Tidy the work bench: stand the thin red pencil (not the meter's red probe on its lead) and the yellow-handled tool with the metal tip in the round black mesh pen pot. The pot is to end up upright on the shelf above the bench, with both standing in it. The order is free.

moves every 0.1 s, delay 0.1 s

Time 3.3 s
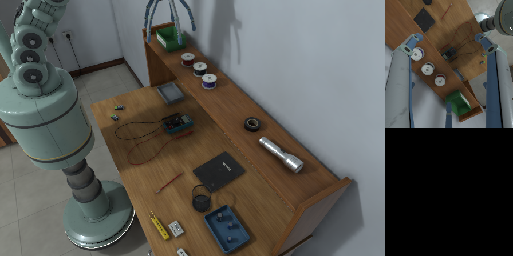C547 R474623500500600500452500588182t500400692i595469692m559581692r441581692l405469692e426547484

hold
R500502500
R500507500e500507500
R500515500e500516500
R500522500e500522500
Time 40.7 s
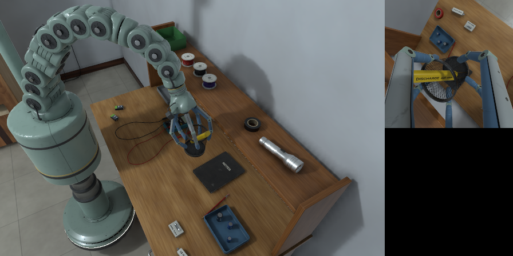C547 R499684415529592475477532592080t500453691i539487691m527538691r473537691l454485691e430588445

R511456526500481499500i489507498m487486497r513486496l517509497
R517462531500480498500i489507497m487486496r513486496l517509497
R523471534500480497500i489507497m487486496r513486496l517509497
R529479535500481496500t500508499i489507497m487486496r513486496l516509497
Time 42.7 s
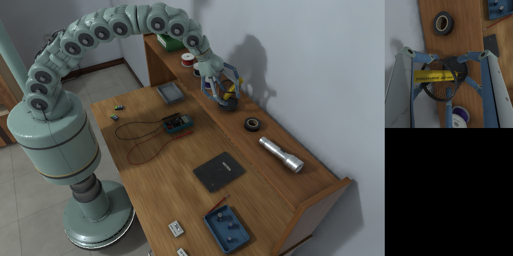C547 R532668456549587500430539560080t500453691i539487690m527538691r474536691l454485691e442594457

R499506499t500507499i490508497m486485496r514486496l516510497
R499506500i490508498m486486497r514486496l516510497
R499506500i490508498m486486497r514486496l516510497
R500505500i490508497m486485496r514486495l515510497
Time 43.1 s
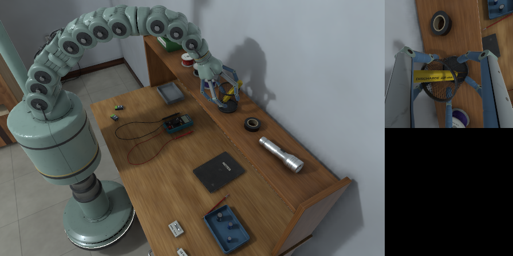C547 R532671456549587500431539561080t500452691i539487690m527538691r474536691l454485691e442594457

R500499500i490508498m487487497r514486496l515510497
Ri490508497m488488497r513487496l516510497
Ri490508498m487486497r513487496l515510497
R500500500i490508497m486485496r513487496l515510497
Ri490508497m486485496r513486496l515510497
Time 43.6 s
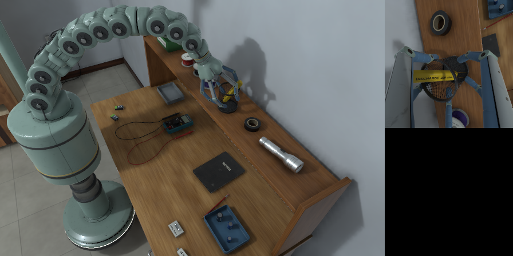C547 R532671456549587500431539561080t500452691i539487690m527537691r474536691l454485691e442594457

Ri490508498m486486497r513486496l515510497
Rt500506500i492506498m489489498r511489497l512508498
Rt500502500i497502499m496496499r504496499l505503499
Rt500499500i501500500m500501500r500501500l499500500
Rt500499500r499501500l499500500
Rt500498500i502499500m501501500r499501500l499500500
Rt500498500i502499500m501502500r499501500l498499500
Rt500495500i506498500m503505500r497505500l496499500
Rt500492500i511496501m504506500r495507500l493498500
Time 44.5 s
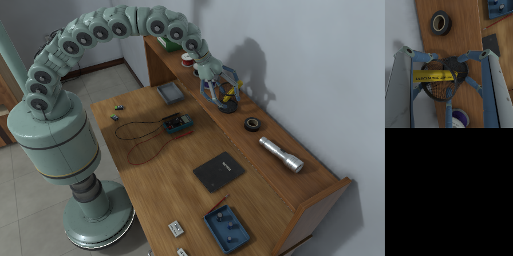C547 R532671456549587500431539561086t500449691i542486690m529539691r472538691l451484691e442594457

Rt500495500l496499500
Rt500499500
R500499500t500500501i504499500m502502500r498502500l499500500
R498491500t500494500i508497500m505506500r495506500l494498500
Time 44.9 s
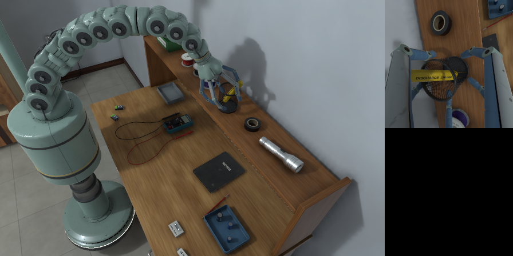C547 R532671456549587500431539561100t500443691i552483691m533545691r467545691l446482691e442594457

R496481500t500488500i513496500m508510500r492510500l489496500
R490469500501500499500t500487500i513496500m508511500r492511500l488496500
R484463500501500497500r495507500
R476461500500500495500
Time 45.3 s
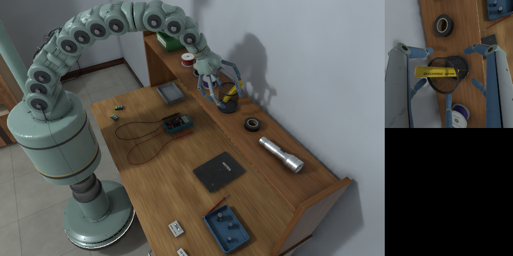C547 R530663456550587500431539561123t500432691i564479691m540555691r460555691l436479692e439590456

R469464500499500494500
R463469500500500494500
R459475500500500494500
R458481500500500494500
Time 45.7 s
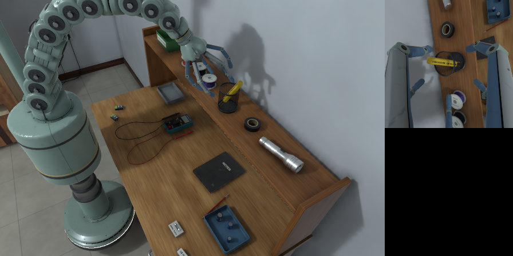C547 R518648456558582500435546561130t500429692i568478691m542558691r458557691l433478692e421575455

R458487501500500495500
R465492501500500497500
R475495500
R488499500
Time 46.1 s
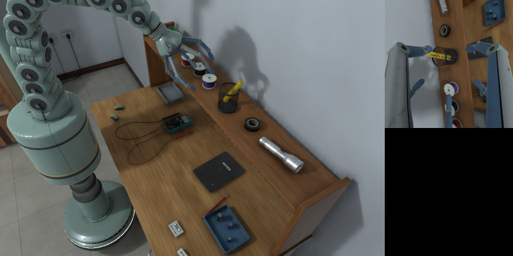C547 R501641456565576499440552561130t500429692i568478691m542558691r458557691l433478692e400567455

R496499500
hold
R501499500500500500500
hold
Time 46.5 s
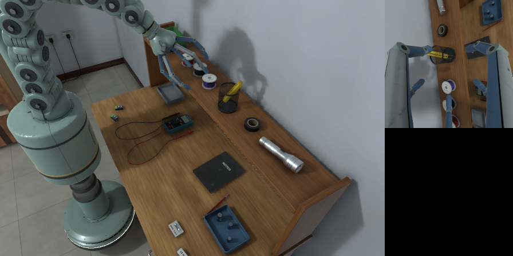C547 R498641456564577500440551561130t500429692i568478691m542558691r458557691l433478692e397566455

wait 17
Rm500500501
Rt500517506i493502504m496494504r504494504l507502504
Rt500552509i476508510m488483509r515480510l519506509
Rt500586501i457514512m473463512r527463512l543514512
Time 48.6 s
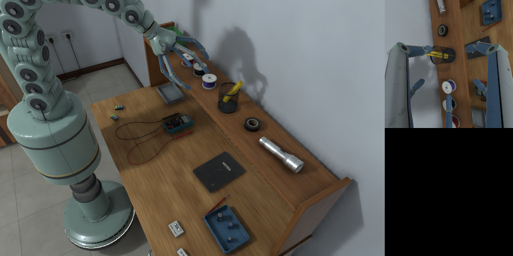C547 R498641456564576499440551561127t500432693i567478692m541557692r459557692l433478692e397566454

Rt500603479i454515509m471460509r528461509l546515509
Rt500580469i462512503m476468503r524468503l541513503
Rt500545474i478507499m489484500l527509498
Rt500514490i490503499m497496500r506492499l510503499
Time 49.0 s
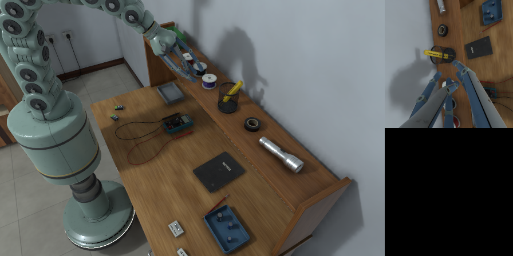C547 R498641456564576499440551561046t500547681i519494705m512516705r488516705l481494705e397566455

Rt500494504i495502496m498498497r503495496l504501496
Rt500475515i495502480m496495481r503496480l503501481
Rt500455519i500500454m498497454r501498454l500500454
Rt500453514i508497442m502502437r497504441l494498442
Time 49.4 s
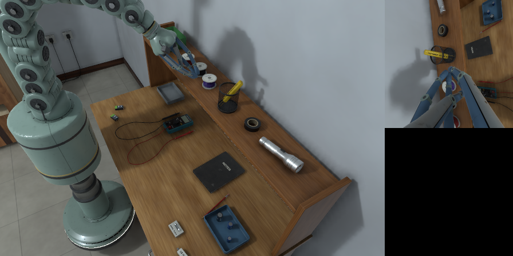C547 R498641456564576499440551561034t500552677i504499699m506508699r495506700l494498699e397566454

Rt500466507i510497451m503504453r496505453l492497450
Rt500468512m501502473r498503472
Rt500477512i502499490m500500486r501499481
Rt500494501i502499497m501501494r499502494l498499497
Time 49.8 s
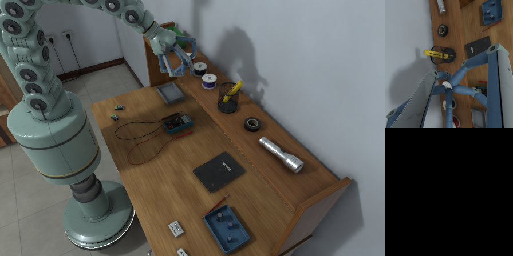C547 R498641456564576499440551561011t500507690i513496636m508511640r492511640l487496636e397566454

R499500499t500494502r499501495
R494502491t500493502m500500498
R487504481
R479507470499500501500
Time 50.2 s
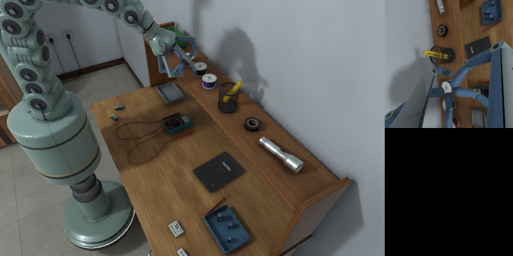C547 R497641455564576499440551561009t500501692i515495633m509512634r491513633l485495633e396566453

R474512463497499502500
R473516458496498503500
R475518457495498503500
R479525458494498504500
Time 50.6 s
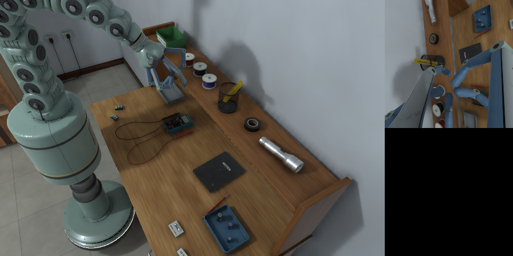C547 R488645440564577498438552558008t500500692i515495633m509512633r491513633l485495633e388566442

R483529459493498505500
R489534461493498505500
R493539465493498505500
R498543469493498504500
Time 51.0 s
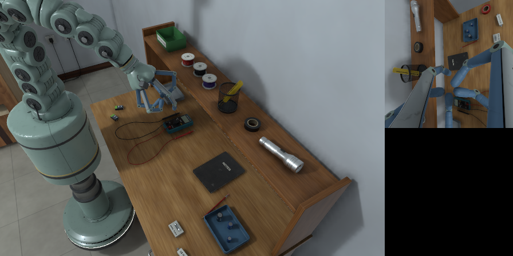C547 R480657422559580494433554552008t500500692i515495633m509512633r491513633l485495633e387571432

R503544473493498504500e523521485
R509546477493498504500e531523489
R513548480493498504500e537524495
R516547481493498503500e541525498
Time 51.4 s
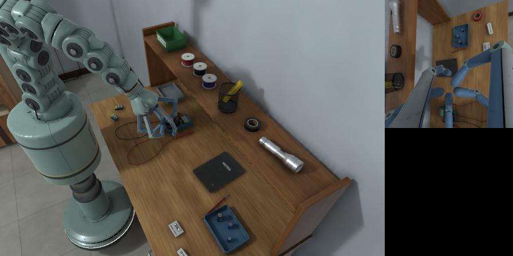C547 R481677410554583488428553544008t500500692i515495633m509512633r491513633l485495633e396580425

R518547482493498503500e543528500
R523546484494497503500e545530502
R525545486494497504500e545533503
R528543487493498504500e545535505
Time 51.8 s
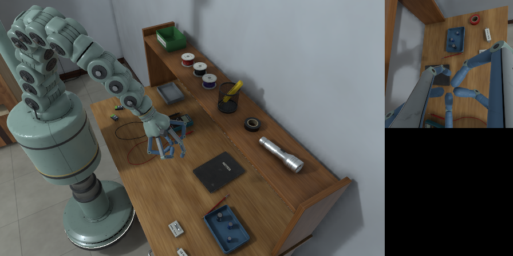C547 R488697402550585483423552536008t500500692i515495633m509512633r491513633l485495633e414592423

R533541489493497503500e544537506
R536540492493497503500e543539508
R540538492493497503500e543542509
R541536495494498503500
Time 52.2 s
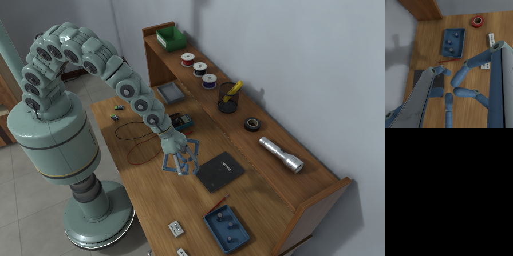C547 R500715396545587478418550528008t500500692i515495633m509512633r491513633l485495633e431608423

R541536497494497503500
R539538497493497503500
R535543497493497503500
R530546498494498503500
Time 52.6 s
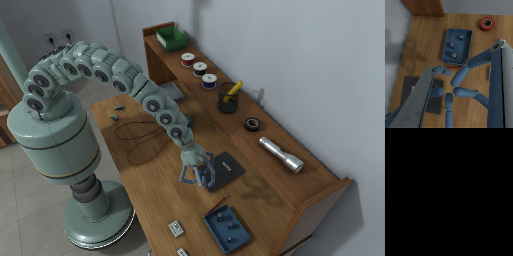C547 R515732393540588473414546521008t500500692i515495633m509512633r491513633l485495633e447627427

R523549498495499502500
R517550499496499500500e512554497
R511549500498499500500
R508544502
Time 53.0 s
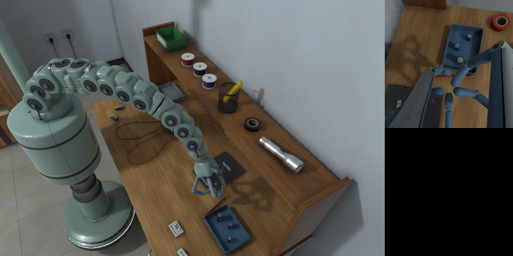C547 R525751391536587468411543516008t500500692i515495633m509512633r491513633l485495633e457650429

R506534504
R502516502
hold
R502500502
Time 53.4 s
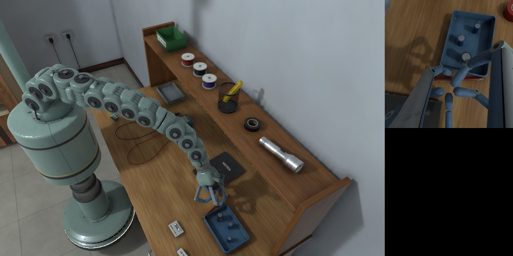C547 R526766391536587468411543515008t500500692i515495633m509512633r491513633l485495633e457665428

hold
R500500500
R500501500
R499503500
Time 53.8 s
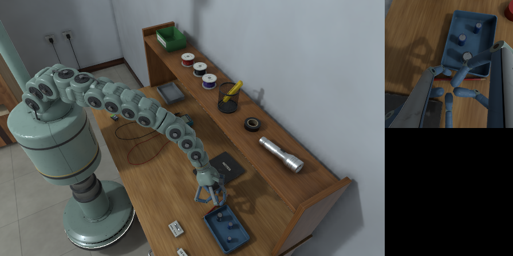C547 R527766392537587468411543515008t500500692i515495633m509512633r491513633l485495633e457665428

R498505500
R498505500
R497505500
R497506500
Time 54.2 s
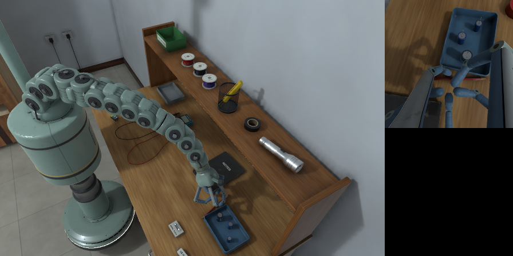C547 R526768392537587468411543515008t500500692i515495633m509512633r491513633l485495633e457666428

R499506500
R500506500
R500506500
R500505500
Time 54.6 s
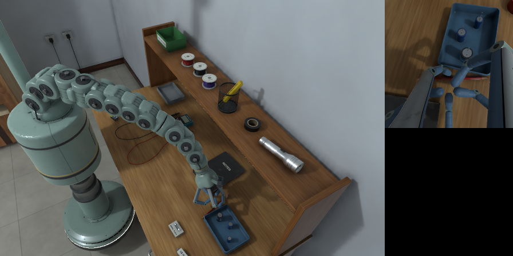C547 R526770392537587468411543515008t500500692i515495633m509512633r491513633l485495633e457668428

R500505500
R500505500
R500500500
hold
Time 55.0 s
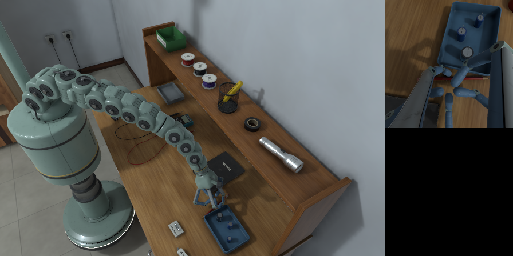C547 R526771392537587468411544515009t500500691i515495633m509512633r491513633l485495633e457670428

hold
hold
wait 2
R487500503
R474500507
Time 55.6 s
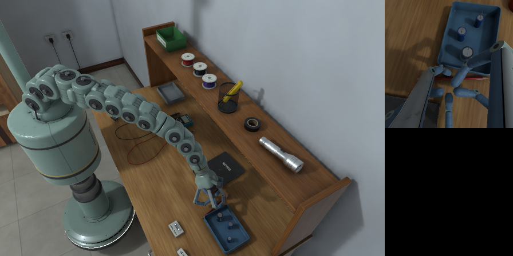C547 R526771392537587468411543515008t500500692i515495633m509512633r491513633l485495633e457670428

R466500511
R466500512
R469500515
R474500516e488492516
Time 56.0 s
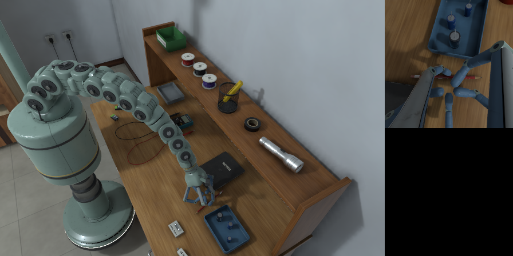C547 R513771395538587468411544515009t500500692i515495633m509512633r491513633l485495633e454660432

R481501513e491496513
R487501510
R496495506501500502500
R500490499502500503500
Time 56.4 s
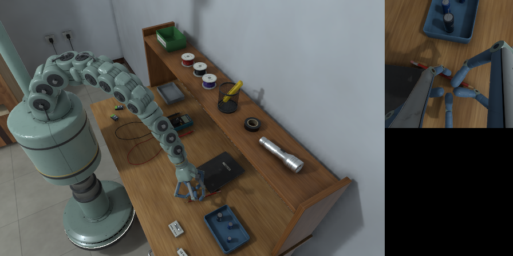C547 R505771401538587469411544515009t500500692i515495633m509512633r491513633l485495633e449658437

R503487494503501504500
R501488496504500505500
R498490496504500506500
R497491497504500506500
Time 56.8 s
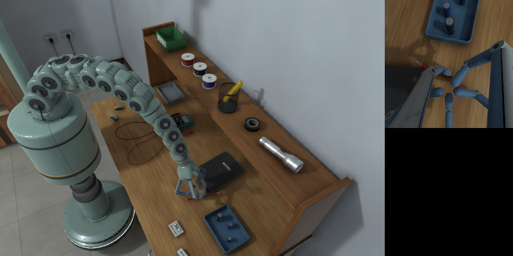C547 R505767400533590471409539517009t500500692i515495633m509512633r491513633l485495633e452652432

R500491500505500505500
R502491500505500504500
R504490495504500504500
R505490494503500504500
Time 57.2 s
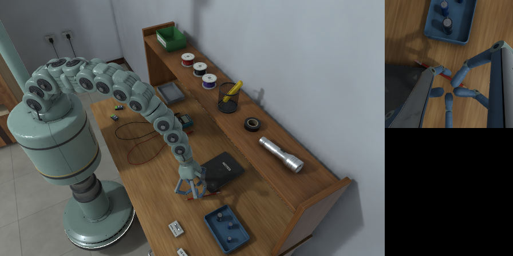C547 R504763400526594477407531519009t500500692i515495633m509512633r491513633l485495633e453648429

R501493499504500505500e497501484
R500495501504500505500e494506480
R497496502505499506500e490511477
R498494506507499505500e487512479
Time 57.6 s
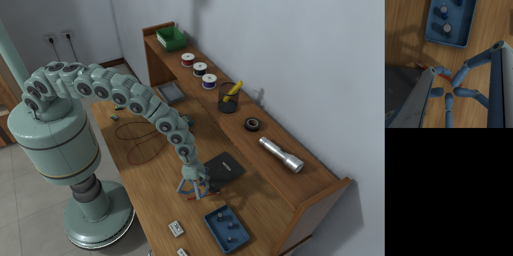C547 R506760398521596480405525520009t500500692i515495633m509512633r491513633l485495633e453648424

R498495506e491507484
R499498502
R501499500501500500500
R500500500
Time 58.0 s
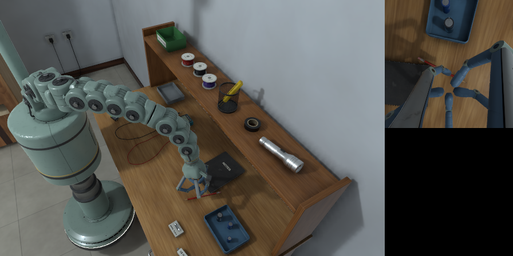C547 R505758400517598486404520521009t500500692i515495633m509512633r491513633l485495633e450651419

hold
Rt500496501i502499505m501501504r500501505l498499505
Rt500474507i519494532m507509527r494509528l481494532
Rt500446509i566479552m524534552r476533552l434479552
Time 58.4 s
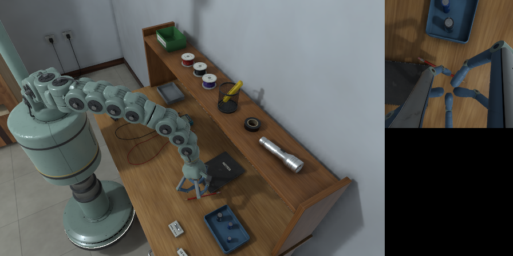C547 R505758400517598486404519521009t500499692i515495634m509512634r491513634l485495634e450651419

R500500500t500427503i607465530m542558550r458557550l393465530
Rt500435495i599468496m540555527r460555527l401468496
Rt500455491
Rm509512499r491512499
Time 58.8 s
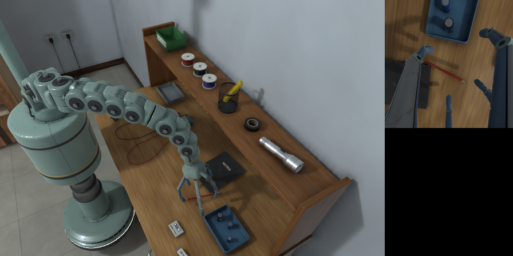C547 R505758400517598486404519521154t500421699i620461678m550569692r450569693l380461678e450651419

Rt500492496i505498496l495499496
hold
hold
R498501500500502500500t500503500m499499500r501499500
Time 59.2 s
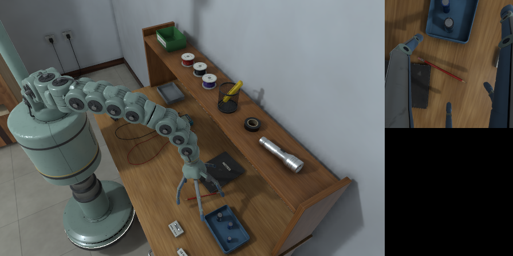C547 R505758400517598486404519521182t500400692i639455665m559581691r441581691l362455665e450651419

R496501500501504500500t500512500m496494500r504495500
R495501500501505500500t500513500m493490500r507490500
R496501500501506500500t500510500m493490500r507491500
R497502501502507500500t500506500m493491500r506491500
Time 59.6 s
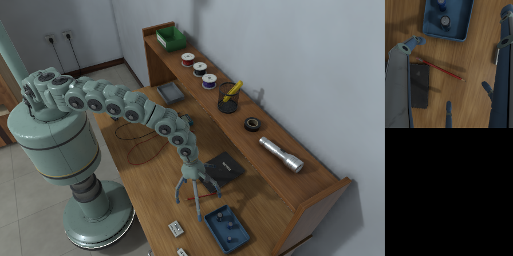C547 R503758400516598486405519526170t500411691i639455665m554575692r445575692l361455665e449650419

R497502501502509500500t500504500m493491500r507491500
R497502500502509500500t500504500m493491500r506491500
R497502500502509501500t500506500m493491500r506491500
R497502500502510501500t500508500m493490500r507491500
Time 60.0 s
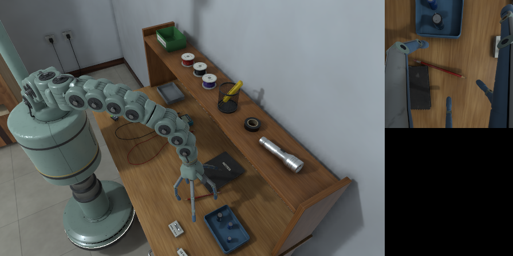C547 R502759400514598487409518537146t500418692i639455665m545562692r454563692l361455665e450650419

R497502501502510500500t500508500m493490500r507491500
R496502500502509500500t500508500m493490500r507491500
R496502499502509500500t500508500m493490500r507491500
R497503500502510501500t500509500m493490500r507491500
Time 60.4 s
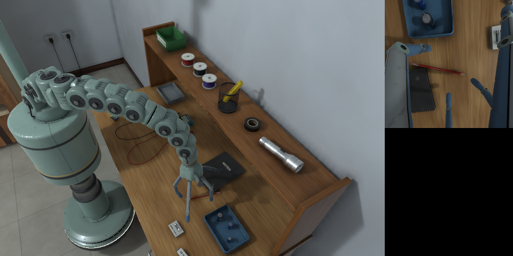C547 R500760400512599488415517550120t500428692i639455665m536550691r462552692l361455665e450650419

R497503501501510501500t500509500m493490500r507491500
R497503500501509500500t500510500m493490500r507490500
R497502500502509500500t500509500m493490492r507490497
R497502500502510501500t500509500m493490484r507490489
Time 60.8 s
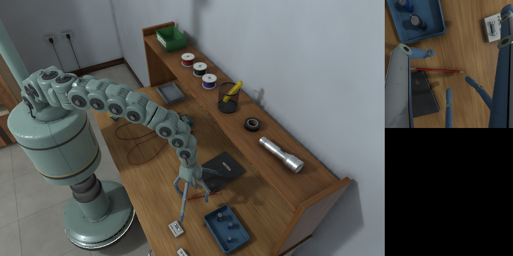C547 R499761401510599489423515562092t500440692i639455665m528538692r471540692l361455665e451650419

R497503500501510501500t500511500m493491476r507491482
R498503500501510500500t500512499m494492482r507491478
R498503500501509500500t500512492m494492491r506492485
R498503500502509500500t500511484m494492498r506492493
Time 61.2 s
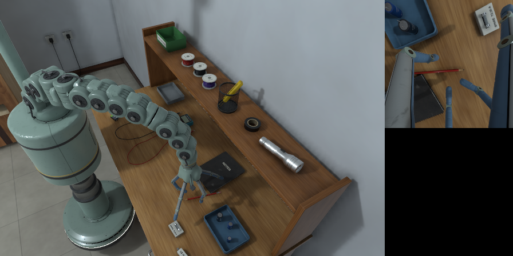C547 R498762401508599490433513573059t500454691i639455665m517524668r481526673l361455665e452651418

R498503500501510500500t500511478m497495499r505493498
R498503500501510501500t500511482m497496499
R499504501501509501500t500509491r503496500
R500503500501509500500t500507497
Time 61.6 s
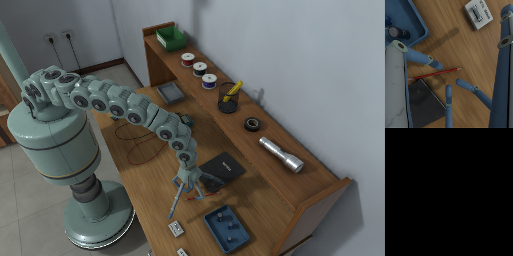C547 R496764401506599491444511582035t500470668i639455665m512517665r488517665l361455665e452653418

R499503499501510500500t500505499r501499500
R498504500501510501500t500505500
R498504500501510501500t500505500
R498505501501509501500t500504499i498501502m499499500r501498499l502501502
